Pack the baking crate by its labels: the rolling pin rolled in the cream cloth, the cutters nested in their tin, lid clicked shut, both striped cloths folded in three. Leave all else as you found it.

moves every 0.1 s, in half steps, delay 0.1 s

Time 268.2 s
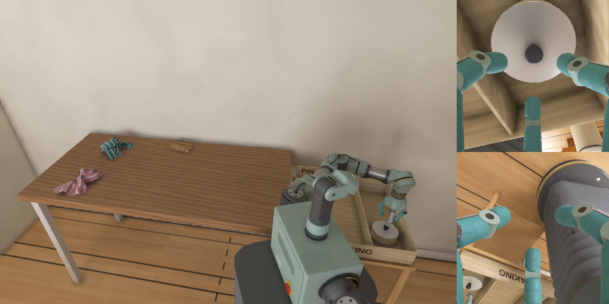C533 R659707347499600500401499517049t500468646i528516647m472516646e632665284 L685758494502600500600498499053t500534647i530482647m470483647e619698523

L464410506500496502500
L462410505500496502500
L462412505500496502500
L462410503500496502500
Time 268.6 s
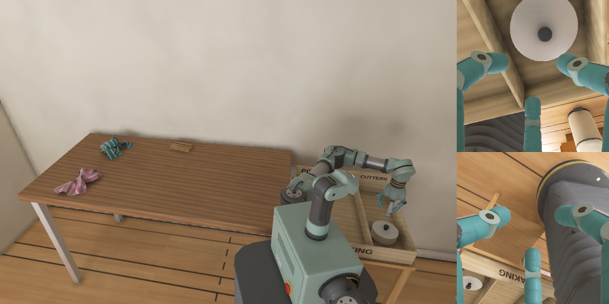C533 R659707347499600500401499517049t500468646i528516647m472516646e632665284 L680743495502600500600498501053t500534647i530483647m470483647e615689526

L462412505500496502500
L462410505500496502500
L460410505500496502500
L462416503
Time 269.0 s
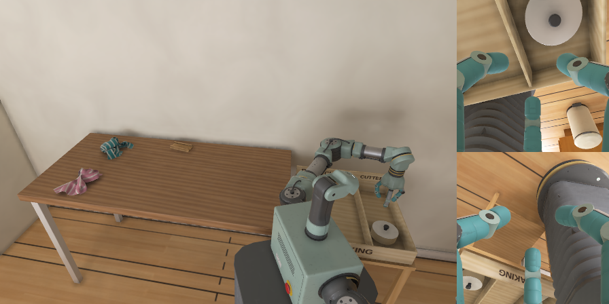C533 R659707347499600500401499517049t500468646i528516647m472516646e632665284 L674730496501600500600499503052t500534647i530483647m470483647e611680528

L469432503500496502500
L479452503
L487474501
L494488501
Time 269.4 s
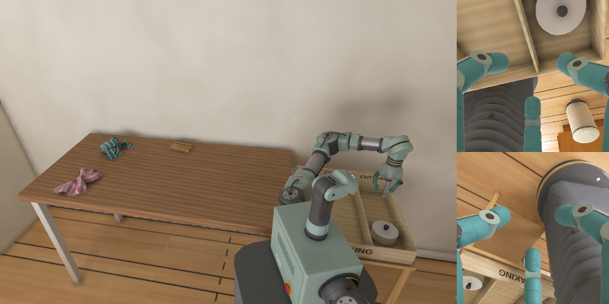C533 R659707347499600500401499517049t500468646i528516647m472516646e632665284 L668716496501600500600499506052t500534647i530483647m470483647e607673529

hold
hold
B499501500
B492503500
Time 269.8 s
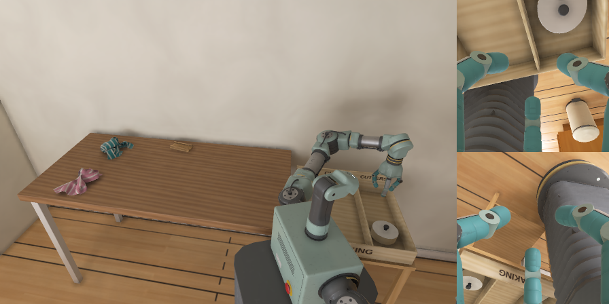C533 R659707347499600500401499517049t500468646i528516647m472516646e632665284 L668715497500600500600500506052t500534647i530483647m470483647e607672529

B480508500
B466513500
B455518500
B446522500
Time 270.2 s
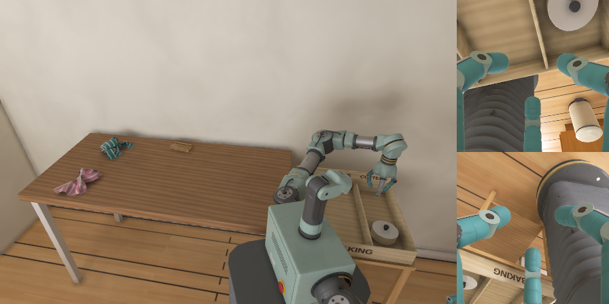C533 R650708348499600500402499517049t500468646i528516647m472516646e625665285 L659715498500600500600500506052t500534647i530483647m470483647e599672531

B440525500
B436526500
B436525500
B439524500
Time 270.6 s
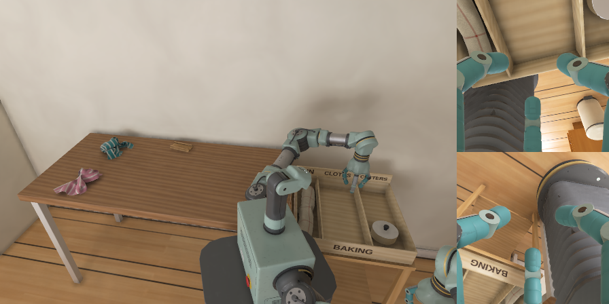C533 R624707354500600500401500517049t500468646i528516647m472516646e601665290 L633715504500600500600500506052t500534647i530483647m470483647e575672536

B445522500
L502498499 B454519500
B465514500
B477509500
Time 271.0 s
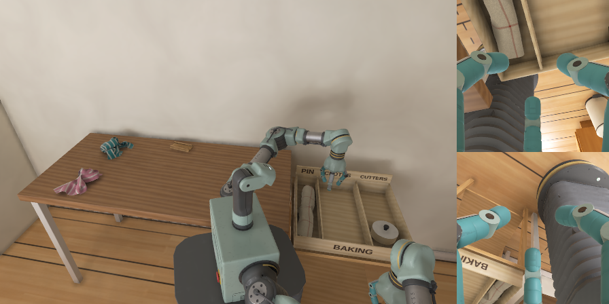C533 R601707359500600500401500517049t500468646i528516647m472516646e577665295 L610714508501600500600499506052t500534647i530483647m470483647e552672540

hold
B495503500
B493505502
B485509503
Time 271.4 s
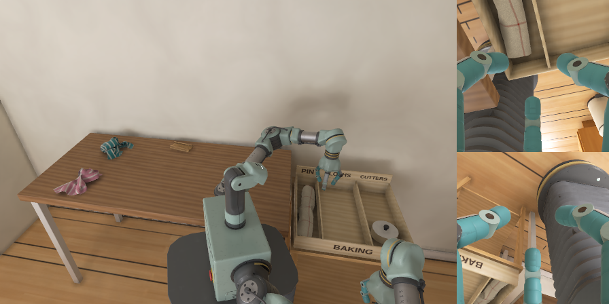C533 R598708359499600500401499517049t500468646i528516647m472516646e571665297 L607715509500600500600500506052t500534647i530483647m470483647e546672541

B479513505
B472517506
B467521508
B462524509
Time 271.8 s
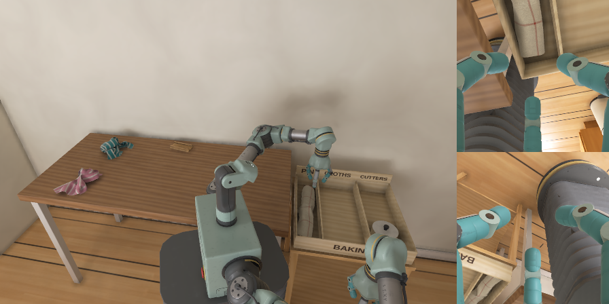C533 R588707364500600500401500516049t500468646i528516647m472516646e564665301 L594714514500600500600500508052t500534647i530483647m470483647e535672546

B457527510
B452529511
B447532512
B444534513
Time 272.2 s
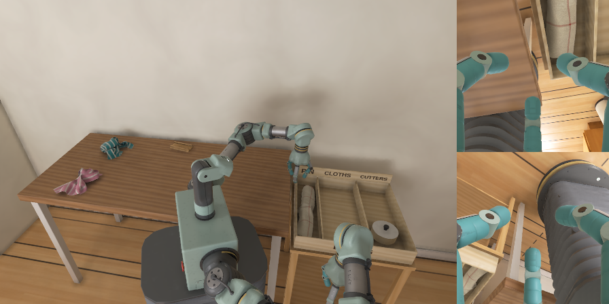C533 R571707375499600500401499513049t500468646i528516647m472516646e549665310 L573715525500600500599500510052t500534647i530483647m470483647e514672553

B440537514
B437538515
B435540515
B434541515
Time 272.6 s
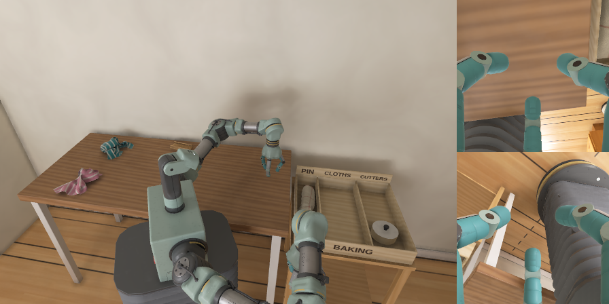C533 R546707387499600500400499509049t500468646i528516647m472516646e527665321 L542715537500600500599500514052t500534647i530483647m470483647e483672564

B432542516
B431541516
B431541516
B433541515
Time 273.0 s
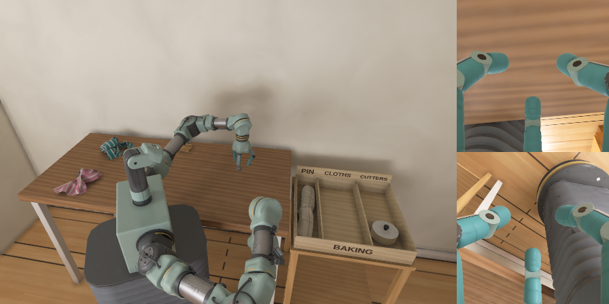C533 R521707399499600500400499505049t500468646i528516647m472516646e502665334 L511715549500600500598500518052t500534647i530483647m470483647e447672574

B434541516
B436540515
B437538515
B441536513
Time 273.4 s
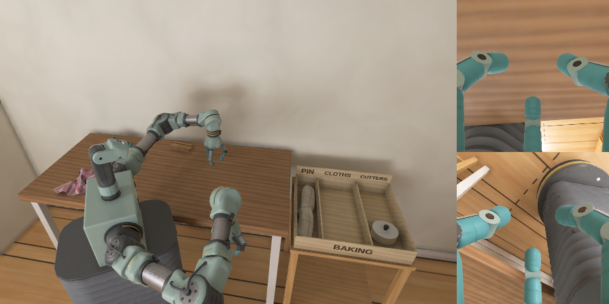C533 R492707411499600500400499501049t500468646i528516647m472516646e476665345 L477715561500600500598500522052t500534647i530483647m470483647e411672583

B444534513
B448532512
B452529511
B458526510
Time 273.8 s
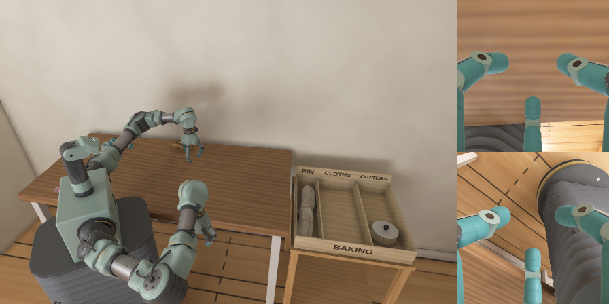C533 R467707421500600500400500497049t500468646i528516647m472516646e454665354 L446715569500600500597500526052t500534647i530483647m470483647e381672589

B463523509
B468520508
B474517506
B480513504
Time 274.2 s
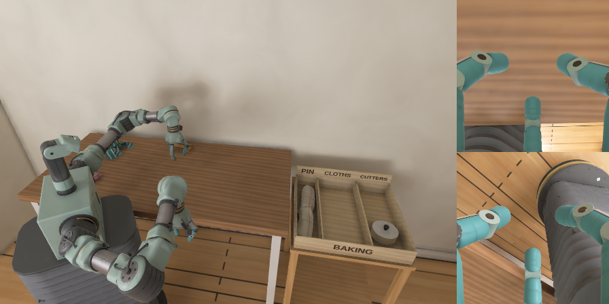C533 R450707427500600500400500495049t500468646i528516647m472516646e439665359 L425715575500600500596500528052t500534647i530483647m470483647e359672592

B486509503
B492504502
hold
hold
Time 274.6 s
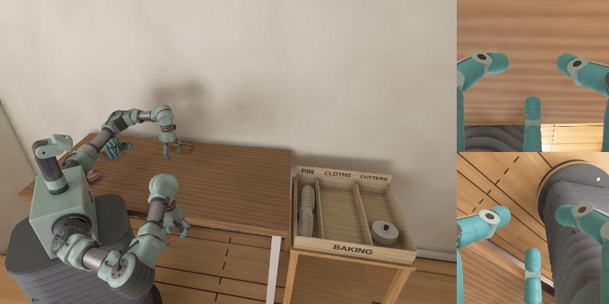C533 R443707429500600500400500494049t500468646i528516647m472516646e432665362 L417715577500600500596500529052t500534647i530483647m470483647e351672594

hold
hold
hold
L477500517500502500500t500503500i502499500m498499500
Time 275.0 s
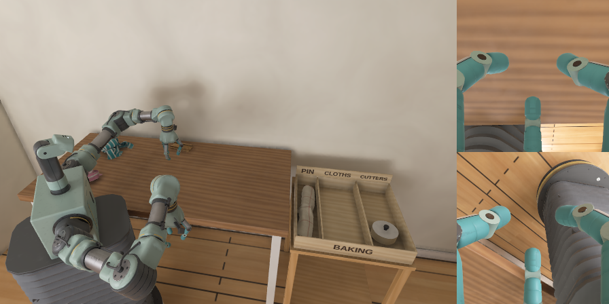C533 R444707428499600500400499494049t500468646i528516647m472516646e432665361 L417715576500600500596500529052t500534647i530483647m470483647e351672594

L459502536500506500500
L434506563500510500500
L418508577500514500500
L410510588500514500500
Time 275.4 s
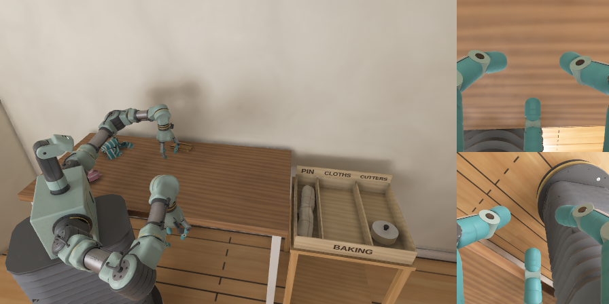C533 R444707428499600500400499494049t500468646i528516647m472516646e432665361 L410716583500600500597500526057t500537647i531482647m469482647e345673596

L407510589500514500500
L408510587500514500500
L408510587500514500500
L406510587500516500500
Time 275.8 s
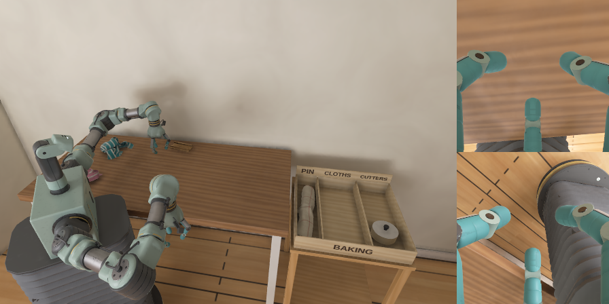C533 R443707429499600500400499494049t500468646i528516647m472516646e432665361 L397717596500600500598500518057t500537647i532482647m468482647e328675600

L406510587500516500500
L406508587502516500500
L408510587502514500500
L408508587502514500500
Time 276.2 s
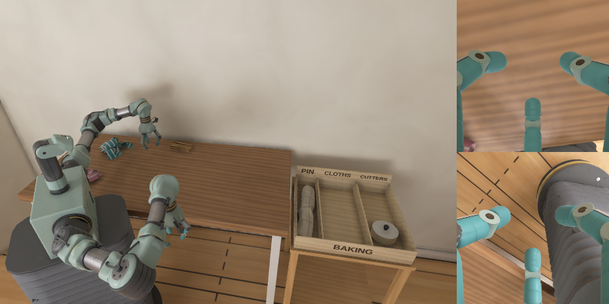C533 R443707429499600500400499494049t500468646i528516647m472516646e432665361 L381720611501600499600499509057t500537647i532482647m468482647e313678601

L408510587500514500500
L408508587500514500500
L408510587500514500500
L408508587501514502500
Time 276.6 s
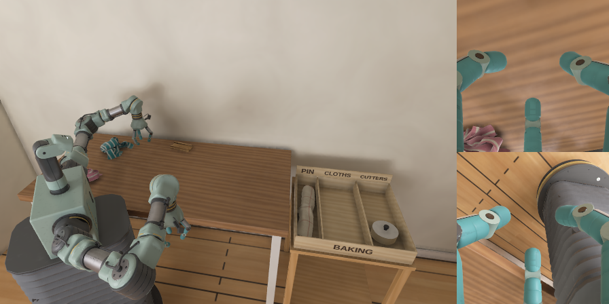C533 R443707429499600500400499494049t500468646i528516647m472516646e432665361 L363722628501600499600499500057t500537647i532482647m468482647e302682600

L408508587501516502500
L408508585502516500500
L408510585502516500500
L408508585502514500500
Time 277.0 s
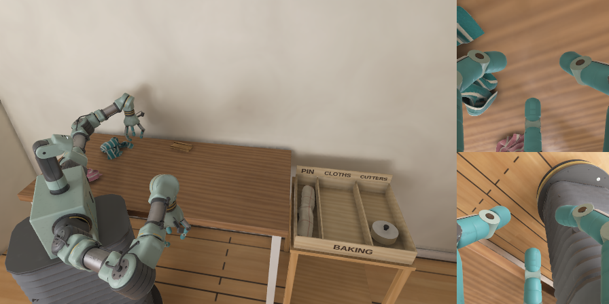C533 R443707429499600500400499494049t500468646i528516647m472516646e432665361 L348724643501600499600499491057t500537647i532482647m468482647e296685600

L410508584502514500500
L424506569502512500500
L445502549502510500500
L469498526
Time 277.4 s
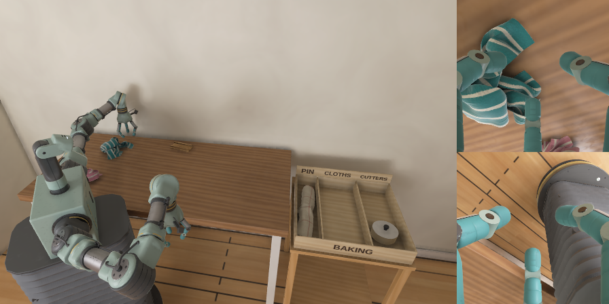C533 R443707429499600500400499494049t500468646i528516647m472516646e432665361 L333726656501600499599499483057t500537647i532482647m468482647e295685599

hold
hold
hold
hold
hold
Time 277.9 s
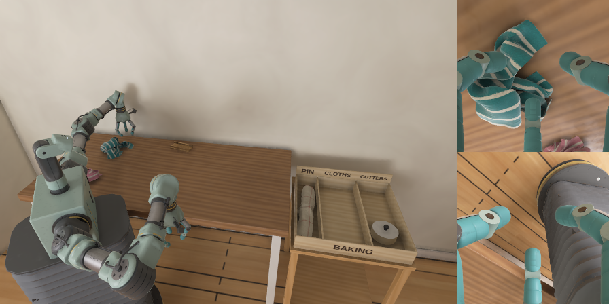C533 R443707429499600500400499494049t500468646i528516647m472516646e432665361 L331726659500600500598500482057t500537647i532482647m468482647e296684600

L499496496
L499496494
hold
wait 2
L499510498
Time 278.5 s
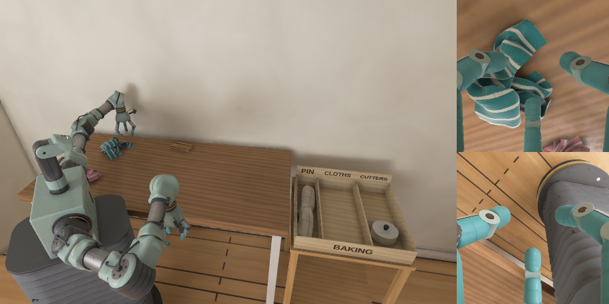C533 R443707429499600500400499494049t500468646i528516647m472516646e432665361 L331726659500600500598500482057t500537647i532482647m468482647e296685600

L497526497
L494546499
L494558499
L494566501
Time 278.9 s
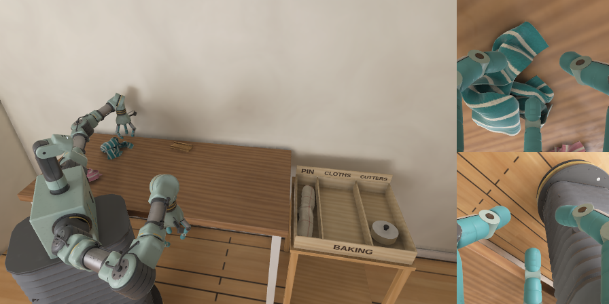C533 R443707429499600500400499494049t500468646i528516647m472516646e432665361 L330730659500600500598500482057t500537647i532482647m468482647e295686600

L494568499
L496568499
L496566499
L496554499
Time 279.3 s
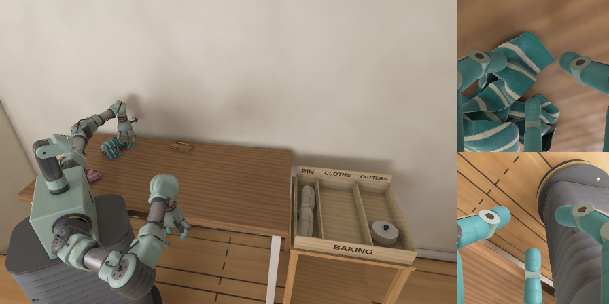C533 R443707429499600500400499494049t500468646i528516647m472516646e432665361 L330744659500600500598500482057t500537647i532482647m468482647e293690599

L496538499
L497520497
hold
hold
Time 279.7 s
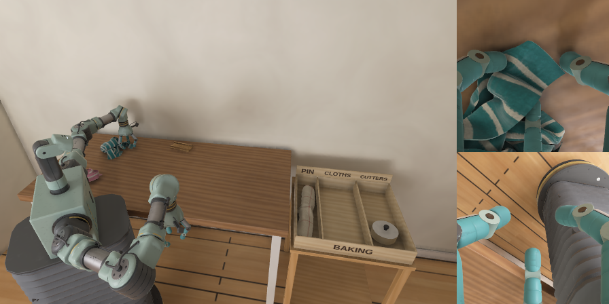C533 R443707429499600500400499494049t500468646i528516647m472516646e432665361 L329751659500600500598500482057t500537647i531482647m468482647e292692599

Li501499500
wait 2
Lt500495500i495502500m505503500
hold
Lt500495500m505503499
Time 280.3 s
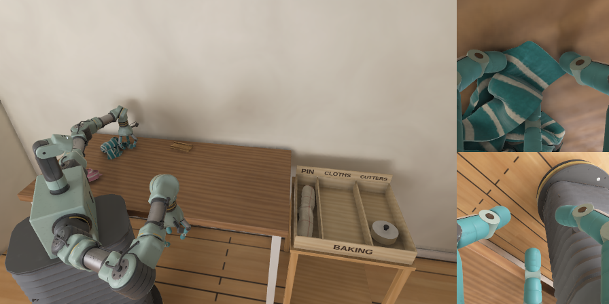C533 R443707429499600500400499494049t500468646i528516647m472516646e432665361 L329751659500600500598500482055t500536647i531482647m469482647e292692599

Lt500495500i496502500m505503499
Lt500495500i496502500m505503500
Lt500495500i496502500
Lt500495500i496502500m504502500
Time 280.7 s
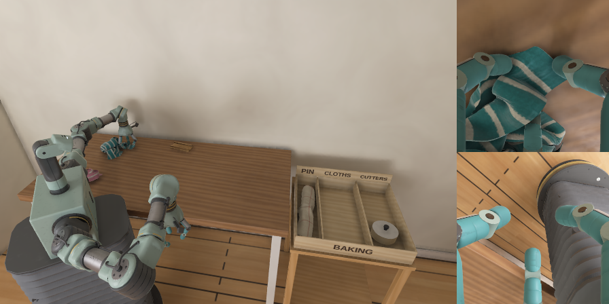C533 R443707429499600500400499494049t500468646i528516647m472516646e432665361 L329751659500600500598500482042t500529647i526485646m476486647e292692599

Lt500495500i496502500m505503500
Lt500495500i496502500m505503500
Lt500495500i496502500m505503500
Lt500495500i496502500m505503500
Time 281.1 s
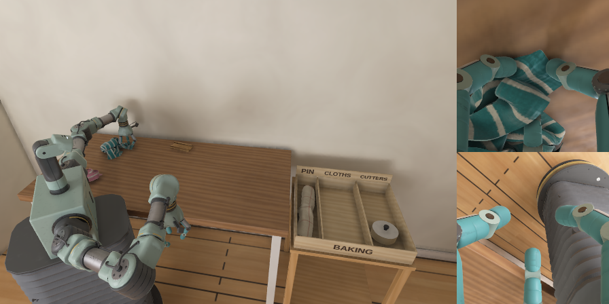C533 R443707429499600500400499494049t500468646i528516647m472516646e432665361 L329751659500600500598500482031t500522647i522487646m481489647e292692599

Lt500495500i496502500m505503500
Lt500495500m505503500
Lt500494500i496502501m505503500
Lt500494500m505503500
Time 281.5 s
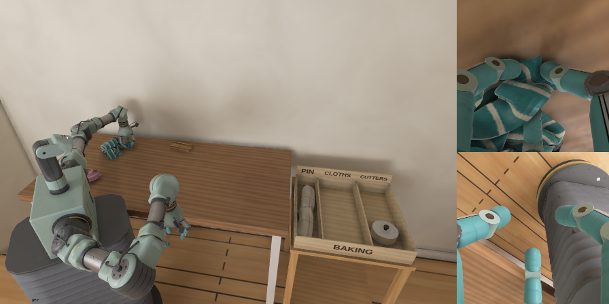C533 R443707429499600500400499494049t500468646i528516647m472516646e432665361 L329751659500600500598500482019t500516647i518489646m487492647e292692599

Lt500494499i496503500m505503499
Lt500494499i495503499m506504499
Lt500494499i494503499m506504499
Lt500494500i495503500m506504499
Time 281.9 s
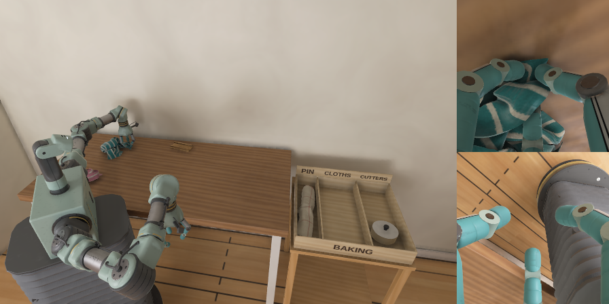C533 R443707429499600500400499494049t500468646i528516647m472516646e432665361 L329751659501600500598499482011t500511647i515491647m490494648e292692599

Lt500499499i495503500m501502498
Li495503500
L498500500i494503499
Li494503499
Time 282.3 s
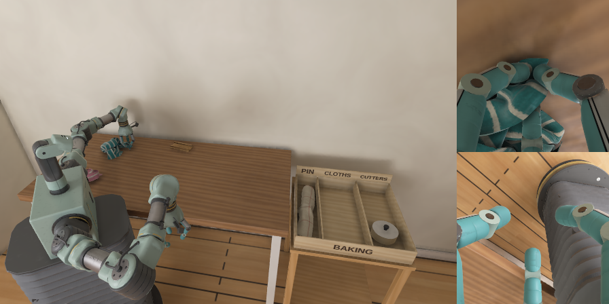C533 R443707429499600500400499494049t500468646i528516647m472516646e432665361 L329751659500600500598500482005t500510647i509495647m491494647e292692599

Lt500497499i497502498m504502498
Lt500494497i493504495m508505495
Lt500491496i490506494m512506494
Li490506494
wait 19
L499488496t500491495i488507493m513508492
L501476494t500486492i482510488m519511488
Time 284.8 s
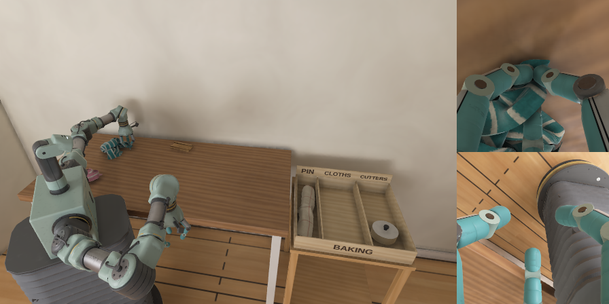C533 R443707429499600500400499494049t500468646i528516647m472516646e432665361 L329751659500600500598499482003t500509647i508496647m491495647e292692599

L504460491t500485491i482510487m520511486
L507448487
L510440486m520511487
L510438486
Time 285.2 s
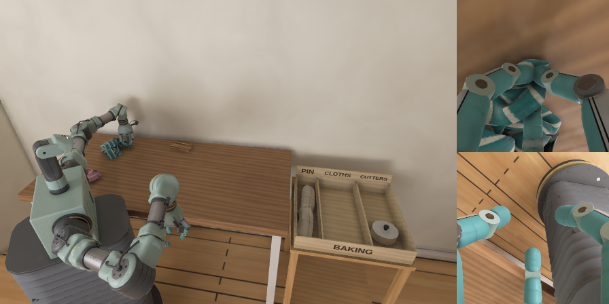C533 R443707429499600500400499494049t500468646i528516647m472516646e432665361 L330747659500600500598500482001t500508646i507497646m492495646e292692599

L510440486
L508440485
L508442485i482508488
L508440485
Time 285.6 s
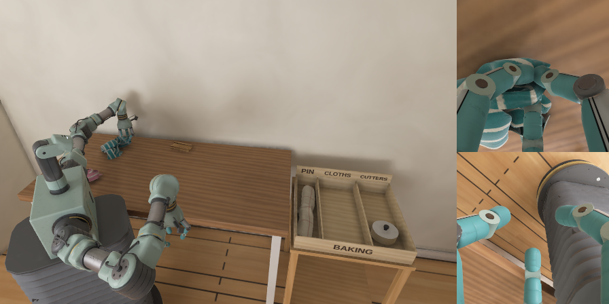C533 R443707429499600500400499494049t500468646i528516647m472516646e432665361 L332736656501600500598499482001t500508646i507498646m492495647e292690599

L510440486
L508442485
L507452487
L504464491
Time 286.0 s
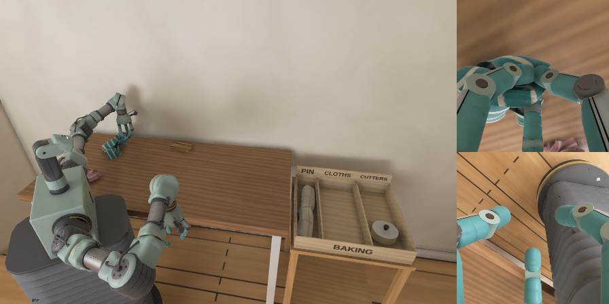C533 R443707429499600500400499494049t500468646i528516647m472516646e432665361 L333728655501600500598499482001t500508646i507499645m492495647e294687599

L501478494
hold
hold
hold
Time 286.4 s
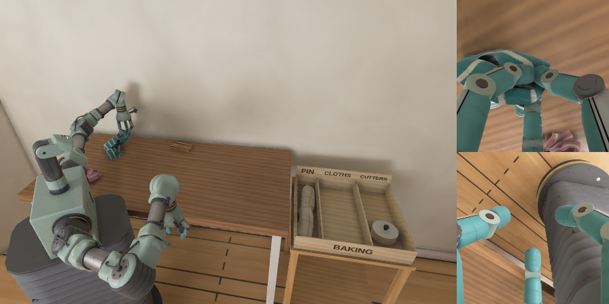C533 R443707429499600500400499494049t500468646i528516647m472516646e432665361 L334722654501600500598499482001t500508646i507499645m492495647e295685599

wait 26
L504480484502496499500
L511464472507490497500
L519444455510484494500
L523432446512480493500
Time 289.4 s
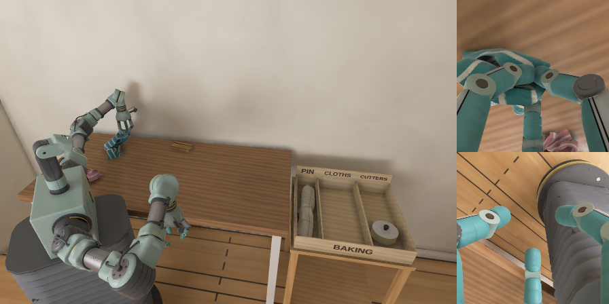C533 R443707429499600500400499494049t500468646i528516647m472516646e432665361 L335720652501600501599499484001t500508646i507499645m492495647e294686599

L526426442512478491500
L526424442512478491500
L526426442512478491500
L526424442512478491500
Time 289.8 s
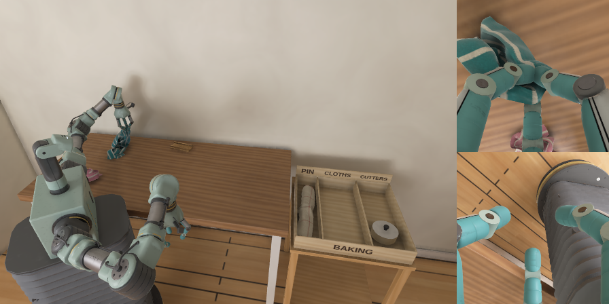C533 R443707429499600500400499494049t500468646i528516647m472516646e432665361 L339711645505600508600496494000t500508646i507499645m492495647e291686598

L526422440514476491500
L527420438514476491500
L529422437514476491500
L532426436512476491500
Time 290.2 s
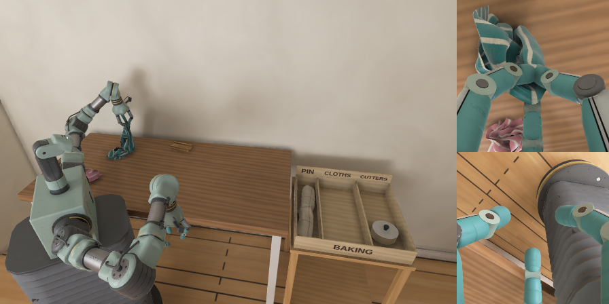C533 R443707429499600500400499494049t500468646i528516647m472516646e432665361 L344698636508598517599490507000t500508646i507499645m492495647e289680597

L534430434511476490500
L536434433509476488500
L538438433503476486500
L541442432497474485500
